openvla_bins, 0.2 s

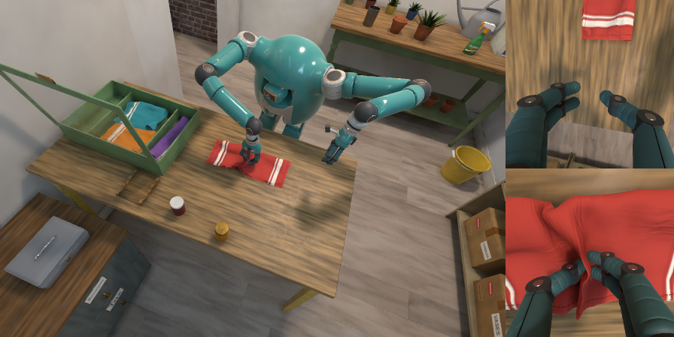R -14 -37 1253, -8 57 82, 94 32 -13, 0, tips 0 -11 145, 12 4 147, -12 5 147. L 302 -47 1048, -34 62 71, 30 -65 70, 25, tips 0 22 146, 12 -20 147, -12 -21 146. Base. Camera 1021, 9 -57 -81

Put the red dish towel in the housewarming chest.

128 122 120 128 128 128 0 128 128 128 128 128 128 128 128 128 128 128 128 128 128 128 52 128 128 128 128 128 128 128 128 128 128 128 128
